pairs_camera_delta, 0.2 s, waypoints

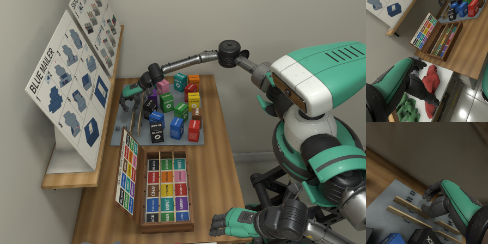R -239 -61 1420, -12 73 67, -99 -8 -8, 15, tips 15 32 124, 24 62 125, 6 62 125, -10 40 66, -22 39 59. L 145 297 826, 1 73 68, 85 35 -39, 96, tips 15 12 123, 21 -106 124, 4 -106 125, -13 -107 122, -28 -104 102. Base. Camera 1026, -1 -74 -68

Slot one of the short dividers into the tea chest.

R: position x=+0 y=+6 z=+6 rotation rx=+0.1 ry=+0.0 rz=+0.0 grip=-1 thumb thumb_x=+0 thumb_y=+0 thumb_z=-1 index index_x=-1 index_y=+0 index_z=+0 middle middle_x=+0 middle_y=+0 middle_z=+0 ring ring_x=+0 ring_y=+0 ring_z=+0 little little_x=+0 little_y=+0 little_z=+0 | L: position x=+0 y=+0 z=+0 | base forward=+0 left=+0 turn_left=+0.0
